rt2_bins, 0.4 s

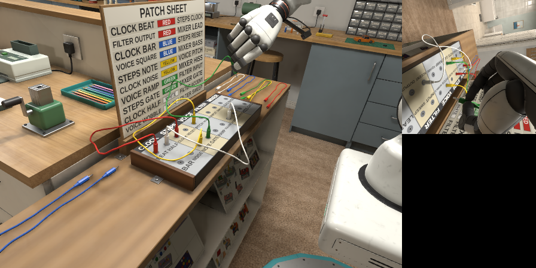R 533 -159 183, 60 20 -78, -26 96 5, 0, tips 24 53 155, 26 77 157, 9 64 89, -14 61 80, -31 59 73. Base. Camera 234 579 421, 40 -76 -51, -87 -50 6

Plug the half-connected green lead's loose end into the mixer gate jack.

0 123 100 127 112 107 183 254 128 128 128 128 128 128 128 128 128 128 128 128 128 128 128 128 128 128
